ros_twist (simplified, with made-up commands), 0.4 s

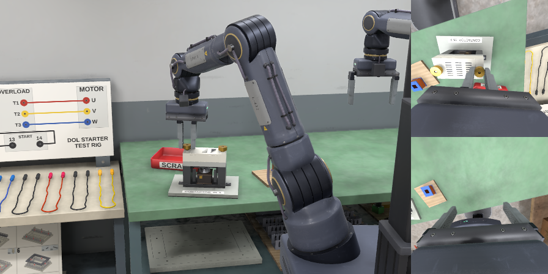R 450 -76 238, 0 0 -100, 0 -100 0, 110. L 369 464 131, 0 0 -100, 18 98 0, 22. Base. Camera -1059 454 577, 96 -3 -29, -3 -100 0

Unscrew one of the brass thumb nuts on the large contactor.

right_twist: {linear: {x: 0.000, y: 0.000, z: 0.000}, angular: {x: 0.00, y: 0.00, z: 0.00}}
right_gripper: {position: 0.110}
left_twist: {linear: {x: 0.000, y: 0.000, z: 0.000}, angular: {x: 0.00, y: 0.00, z: 0.24}}
left_gripper: {position: 0.037}
cmd_vel: {linear: {x: 0.000, y: 0.000}, angular: {z: 0.000}}
